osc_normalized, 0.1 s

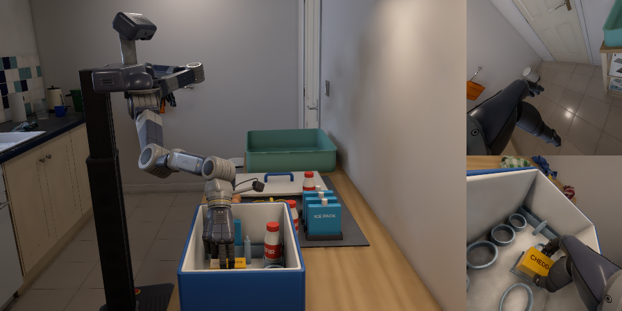R 285 -838 83, 0 1 -100, -15 -99 -1, 42, tips 15 18 124, 23 75 125, 6 75 125, -10 43 56, -22 42 50. L 162 627 274, 0 0 -100, -71 -71 0, 96, tips 15 12 123, 21 -106 124, 4 -106 125, -13 -107 122, -28 -104 102. Base. Camera 176 -1744 612, 14 95 -27, 99 -16 -4

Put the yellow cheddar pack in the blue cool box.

[-0.002, -0.005, -0.013, 0.000, 0.000, 0.000, 0.43, 0.000, 0.000, 0.000, 0.000, 0.000, 0.000, 0.000, 0.000, 0.000, 0.000, 0.000, 0.000, 0.000, 0.000, 0.000, 0.000, 0.000, 0.000, 0.000, 0.000, 0.000, -1.00, 0.000, 0.000, 0.000, 0.000, 0.000, 0.000, 0.000, 0.000, 0.000, 0.000, 0.000, 0.000, 0.000, 0.000, 0.000, 0.000, 0.000, 0.000]
